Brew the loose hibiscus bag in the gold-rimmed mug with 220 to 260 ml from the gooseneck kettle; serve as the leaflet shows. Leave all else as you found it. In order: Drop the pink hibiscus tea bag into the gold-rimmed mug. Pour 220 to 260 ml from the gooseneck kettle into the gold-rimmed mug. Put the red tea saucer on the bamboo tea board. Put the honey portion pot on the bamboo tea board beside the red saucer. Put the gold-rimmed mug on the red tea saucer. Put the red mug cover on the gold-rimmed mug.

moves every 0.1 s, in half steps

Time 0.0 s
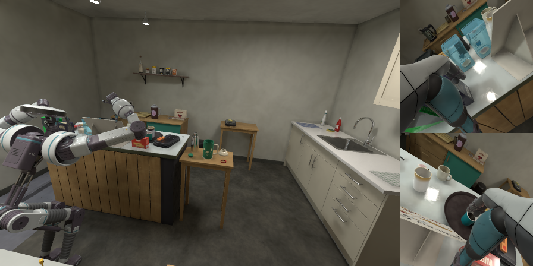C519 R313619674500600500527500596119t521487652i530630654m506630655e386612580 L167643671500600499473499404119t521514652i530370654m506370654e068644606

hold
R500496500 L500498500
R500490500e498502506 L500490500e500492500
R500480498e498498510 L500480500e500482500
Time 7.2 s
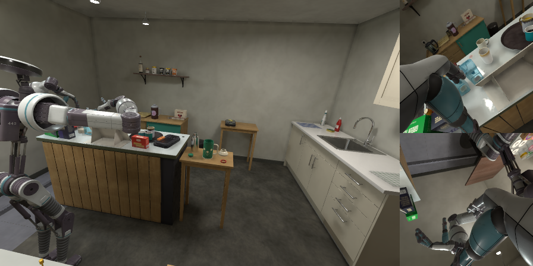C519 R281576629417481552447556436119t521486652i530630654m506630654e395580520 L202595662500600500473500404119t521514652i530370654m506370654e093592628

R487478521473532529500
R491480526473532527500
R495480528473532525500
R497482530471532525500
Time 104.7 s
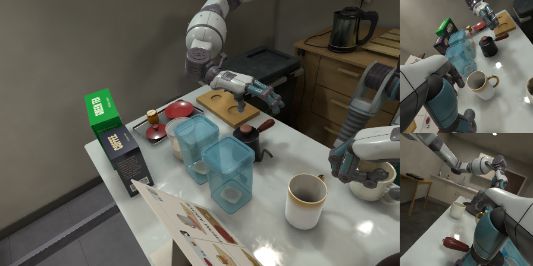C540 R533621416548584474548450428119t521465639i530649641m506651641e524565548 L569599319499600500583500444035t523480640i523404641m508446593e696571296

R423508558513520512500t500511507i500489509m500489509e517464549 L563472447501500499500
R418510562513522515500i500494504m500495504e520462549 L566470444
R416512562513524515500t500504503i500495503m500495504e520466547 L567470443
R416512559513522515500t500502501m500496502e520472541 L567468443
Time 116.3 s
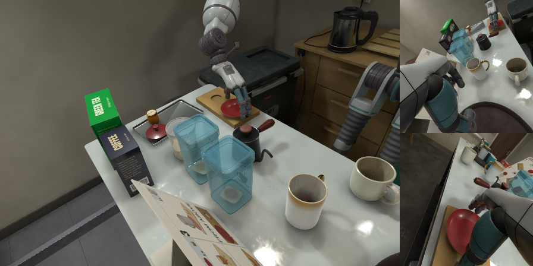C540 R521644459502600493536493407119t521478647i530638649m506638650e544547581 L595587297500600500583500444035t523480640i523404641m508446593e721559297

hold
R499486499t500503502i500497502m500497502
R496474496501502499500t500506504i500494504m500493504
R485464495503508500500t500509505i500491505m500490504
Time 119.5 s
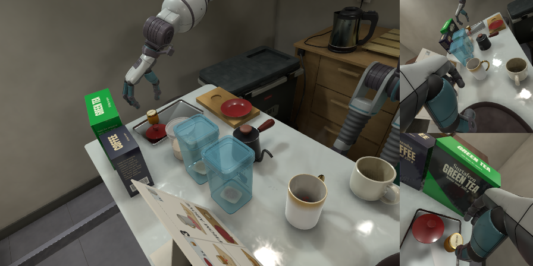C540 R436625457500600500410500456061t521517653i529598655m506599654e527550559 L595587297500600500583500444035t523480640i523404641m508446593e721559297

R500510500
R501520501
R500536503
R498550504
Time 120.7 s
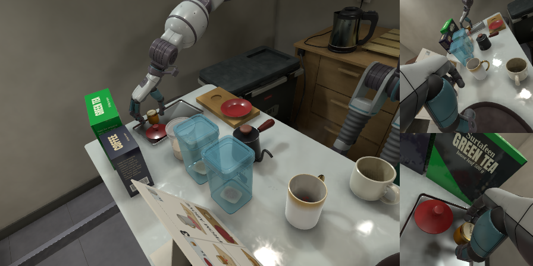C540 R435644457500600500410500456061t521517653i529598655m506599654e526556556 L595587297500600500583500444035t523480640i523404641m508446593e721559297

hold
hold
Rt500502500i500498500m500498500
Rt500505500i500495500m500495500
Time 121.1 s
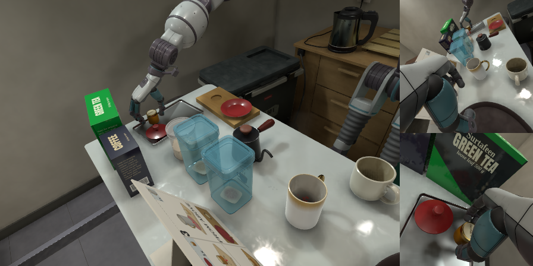C540 R435644457500600500410500456059t521518653i529597655m506598654e526555556 L595587297500600500583500444035t523480640i523404641m508446593e721559297

Rt500509500i500492500m500492500
Rt500511500i500490500m500490500
Rt500510500i500490500m500489500
Rt500508500i500495500m500495500
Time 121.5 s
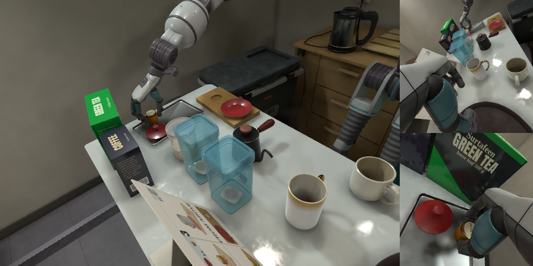C540 R435644457500600500410500456037t521529653i529587655m506586654e526555556 L595587297500600500583500444035t523480640i523404641m508446593e721559297

Rt500498500i500499500m500496500
Rt500502499i500497499m500501499
Rt501507498i500493498m500499499
Rt501513497i500491498m500498499
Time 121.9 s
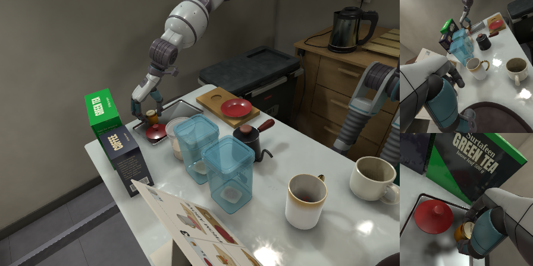C540 R435644457500600500410500456036t521529653i530585654m506585654e526555556 L595587297500600500583500444035t523480640i523404641m508446593e721559297

R500498500
R500492500t501512498i500491498m500496499
R501486501500502500500i500490498
R512476505500504500500
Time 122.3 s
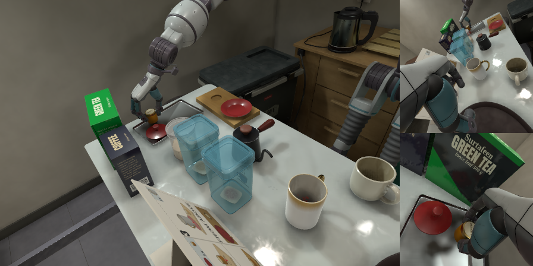C540 R436642458500600500410500457034t521530653i530585654m506584654e526555557 L595587297500600500583500444035t523480640i523404641m508446593e721559297

R529472509500510500500t501512498
R554474519500516500500
R578482527500522500500
R592488534501526499500
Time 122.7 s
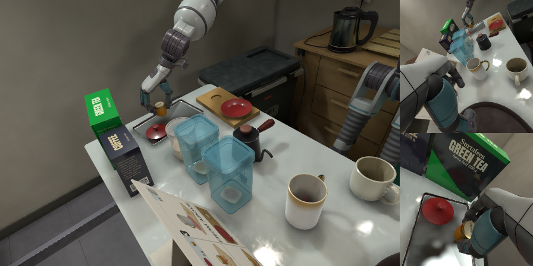C540 R448638462499600500405499469034t521530653i530585654m506584654e531552564 L595587297500600500583501444035t523480640i523404641m508446593e721559297

R597490534501530499500
R598494536501530499500
R598494536501530499500
R600492534501530499500
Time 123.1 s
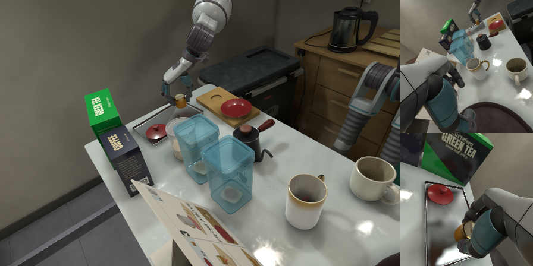C540 R468636469499600500401499490034t521530653i530585654m506584654e538550574 L595587297500600500583501444035t523480640i523404641m508446593e721559297

R600490534501530499500
R600492534501530499500
R598492536501528499500
R596494533501528499500
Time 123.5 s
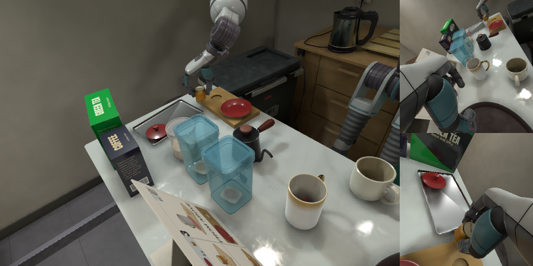C540 R489634476499600500401499511034t521530653i530585654m506584654e544547581 L595587297500600500583501444035t523480640i523404641m508446593e721559297

R586494531501526499500t502513497
R568500522502520496500
R543502515502514496500
R522504507
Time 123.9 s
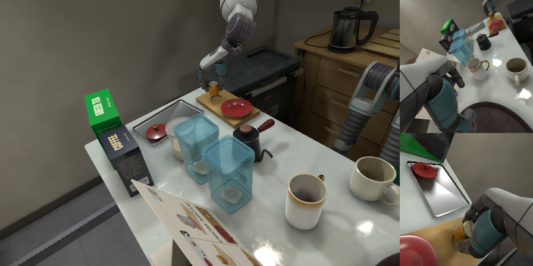C540 R501634481499600500403499524034t521530653i530585654m506584654e546545583 L595587297500600500583501444035t523480640i523404641m508446593e721559297

R507502502
R500500500501500499500
hold
hold
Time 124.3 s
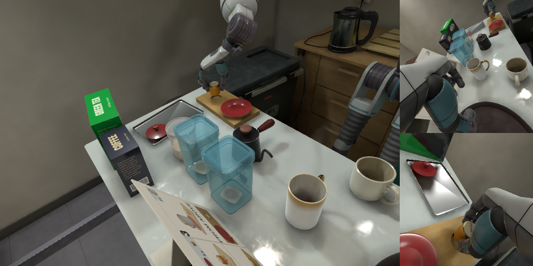C540 R502634481500600500403500524034t521530653i530585654m506584654e546546583 L595587297500600500583500444035t523480640i523404641m508446593e721559297

R501504501
R503510503
R504520504
R505524506
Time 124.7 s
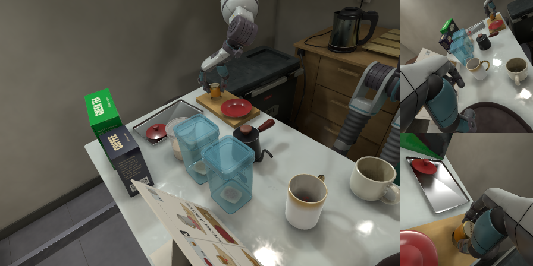C540 R502637481500600500403500524034t521530653i530585654m506584654e546546583 L595587297500600500583500444035t523480640i523404641m508446593e721559297

R504524504
R503522503
R501520501
R499516501
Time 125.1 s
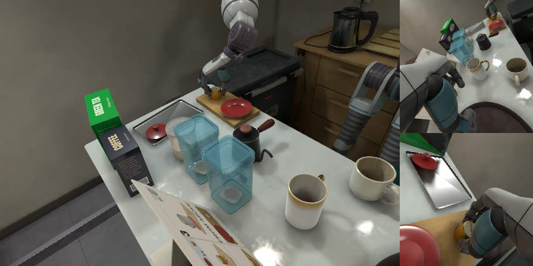C540 R503641482500600500403500524034t521530653i530585654m506584654e546547583 L595587297500600500583500444035t523480640i523404641m508446593e721559297

R499512501
R500508500
R500504500
hold
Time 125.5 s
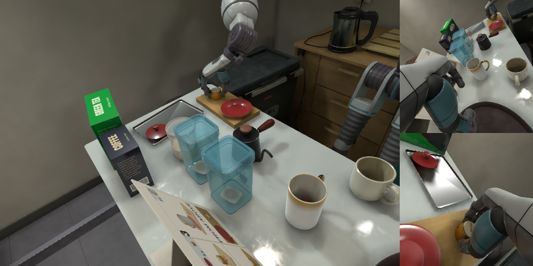C540 R502643482500600500403500524034t521530653i530585654m506584654e546548582 L595587297500600500583500444035t523480640i523404641m508446593e721559297

hold
Rt501506499i500495499m500498500
Rt499500500i500499500m500499500
Rt500499500i500501500m500501500
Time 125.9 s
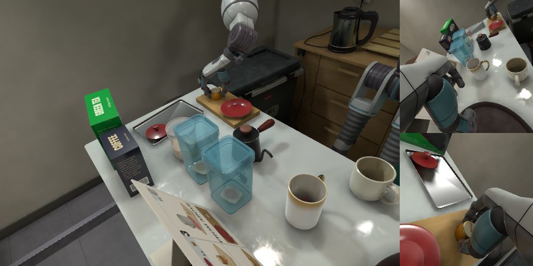C540 R502642482500600500403500524036t521529653i530586655m506584654e546548582 L595587297500600500583500444035t523480640i523404641m508446593e721559297

hold
Rt500499500i500501500m500502500
Ri500501500
Rt500495500i500505500m500505500
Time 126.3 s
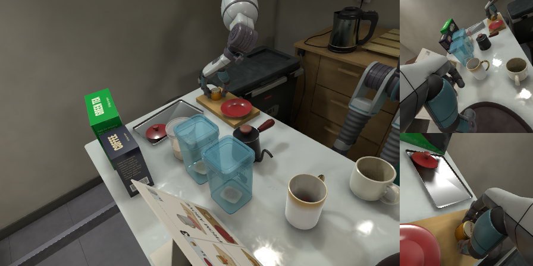C540 R503643482500600500403500524039t521528653i530587655m506586654e546548582 L595587297500600500583500444035t523480640i523404641m508446593e721559297

Rt500492500i500510500m500509500
Rt500492500i500510500m500510500
Rt500494500i500506500
hold
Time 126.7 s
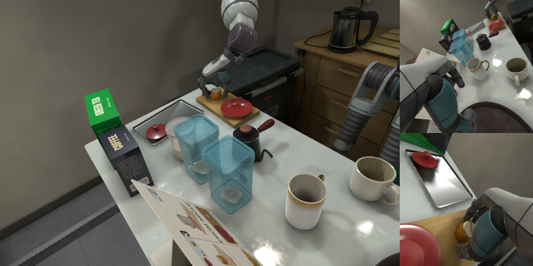C540 R503643482500600500403500524057t521520653i530597655m506597654e546548582 L595587297500600500583500444035t523480640i523404641m508446593e721559297

hold
hold
hold
R500486500t500499500i500501500m500502500
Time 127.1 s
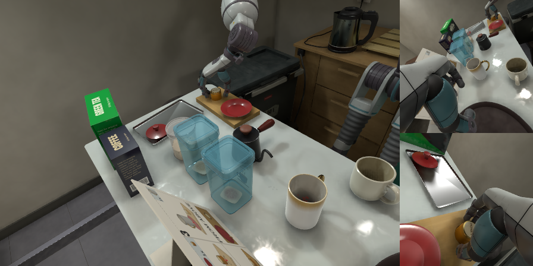C540 R503642482500600500403500524058t521519653i530597655m506597654e546548582 L595587297500600500583500444035t523480640i523404641m508446593e721559297

R500472497t500495500i500505500m500505500
R502454493499500496500t500492500i500508500m500508500
R502444485498500489500t500489500i500510500m500510500
R505444469494500478500t500489501i500511500m500511501e492484494
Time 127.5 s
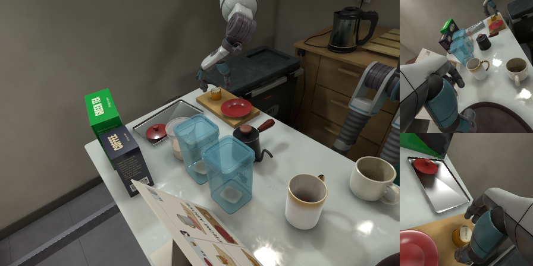C540 R503633480505600499403505524076t521510653i530606655m506606654e547545584 L595587297500600500583500444035t523480640i523404641m508446593e721559297

R509452450493500468500t501488500i500511499m500511500
R513456427491500463500t501489500i500511500m500511500
R518458412491500463500t500491500i500508500m500509500
R527468404492500464500t500495500m500505500
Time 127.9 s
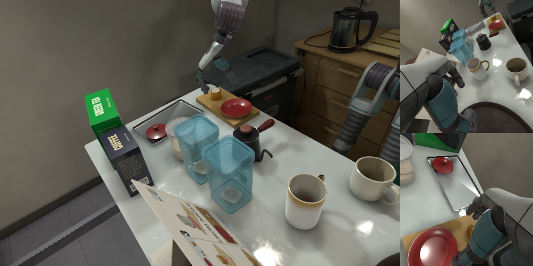C540 R508624464529595493407530523103t521496653i530619655m506619655e540546576 L595587297500600500583500444035t523480640i523404641m508446593e721559297

R530466398493500468500
R534468397495500473500
R536470396496500477500e444514416
R537474395495500483500e447512410
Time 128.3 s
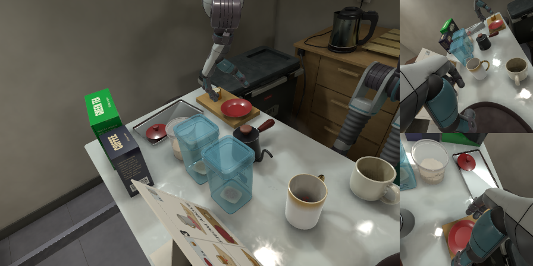C540 R515617443546588489415547522103t521496653i530620655m506620654e528550560 L595587297500600500583500444035t523480640i523404641m508446593e721559297

R540474395497500487500e452514409
R543476395498500491500e455516404
R543476395e458514398
R546478395e460512391
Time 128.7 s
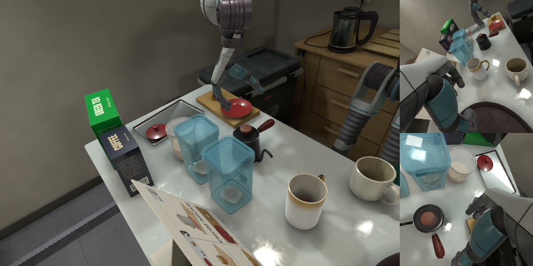C540 R525612421550585488417552521103t521496653i530620655m506620654e518553540 L595587297500600500583500444035t523480640i523404641m508446593e721559297

R546480395500500503500e464510385
R546480392502500509500e469506378
R546478392502500511500e475502370
R546482392502500514500e481498364
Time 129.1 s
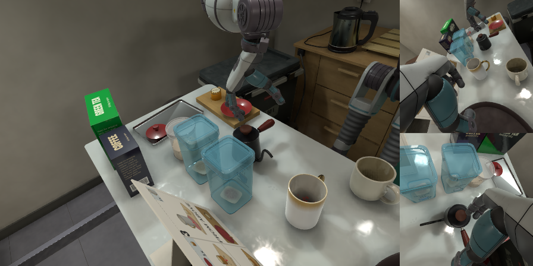C540 R534608399545588489414547522103t521496653i530620655m506620654e511554514 L595587297500600500583500444035t523480640i523404641m508446593e721559297

R546488392503500519500e488492360
R545482388503498521500e493452354
R542486388504498523500e500418350
R541494389506500524500e512408348
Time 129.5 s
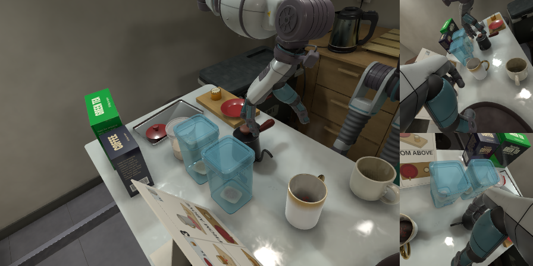C540 R542606376532595493408533523103t521496653i530620655m506620654e510545484 L595587297500600500583500444035t523480640i523404641m508446593e721559297

R539496388506500524500e528414344
R532500386505500527500e543416344
R528508387505500527500e554440350
R521514391505500527500e559474362
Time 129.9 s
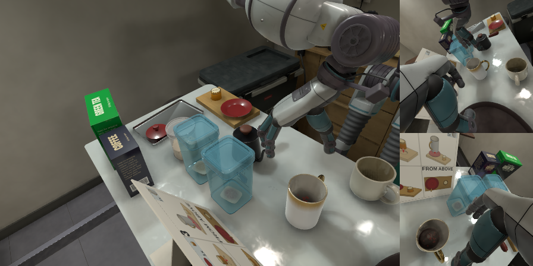C540 R548607352514599498404514524103t521496653i530620655m506620654e518529452 L595587297500600500583500444035t523480640i523404641m508446593e721559297

R514522402504500526500e558498379
R507526427503500521500
R503520455500500516500
R498512480
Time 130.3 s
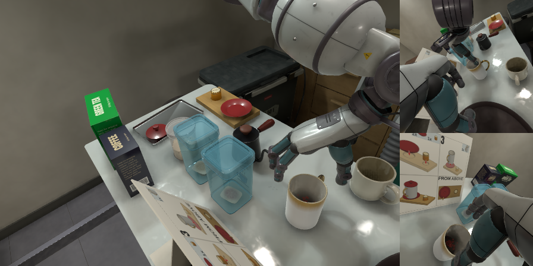C540 R549611338500600501403500525103t521496653i530620655m506620654e528529432 L595587296500600500583500444035t523480640i523404641m508446593e721559297

hold
hold
hold
R501510501
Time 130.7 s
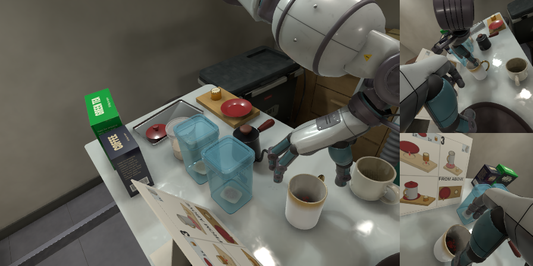C540 R548611338500600500403500524103t521496653i530620655m506620654e528530432 L595587297500600500583500444035t523480640i523404641m508446593e721559297

R501520501
R503536503
R501544504
R501552504e503524495
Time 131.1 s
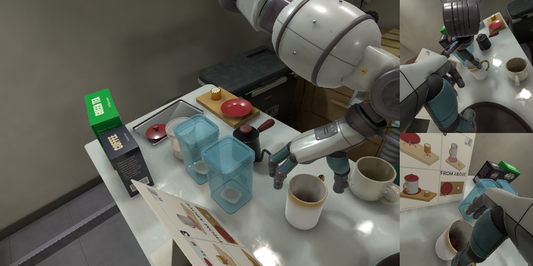C540 R549619339500600500403500524103t521496653i530620655m506620654e528534431 L595587297500600500583500444035t523480640i523404641m508446593e721559297

R501550501
R501542501
R501538501
R500526500
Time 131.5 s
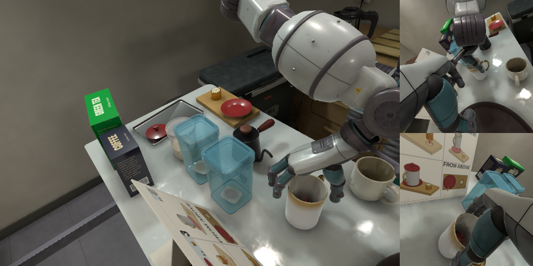C540 R549628339500600500403500524103t521496653i530620655m506620654e528539430 L595587297500600500583500444035t523480640i523404641m508446593e721559297

R500514500
R500506500
hold
hold
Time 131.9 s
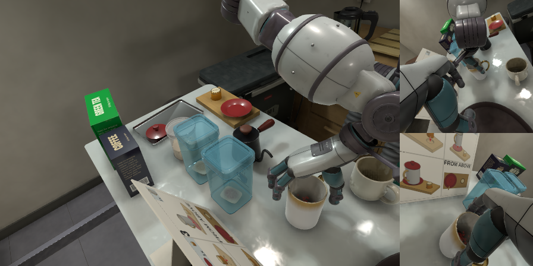C540 R549629339500600500403500524103t521496653i530620655m506620654e529540430 L595587297500600500583500444035t523480640i523404641m508446593e721559297

Rt500501500i499498500m500498500
Rt500505500i499495500m500495500
Rt500508500i500492500m500491500
Rt500510500i500490500m500490500
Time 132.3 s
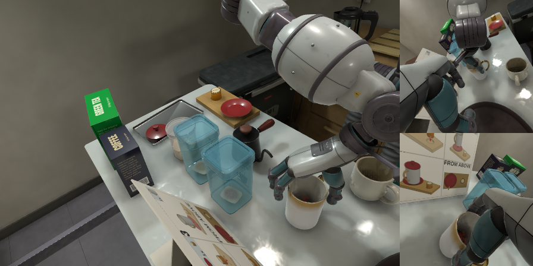C540 R549629339500600500403500524091t522502653i530613655m506613654e529540430 L595587297500600500583500444035t523480640i523404641m508446593e721559297

Rt500511500i500489500m500489500
Rt500511500i500489500m500489500
Rt500498500i500489500m500489500
Rt500501500i500499500m500501500
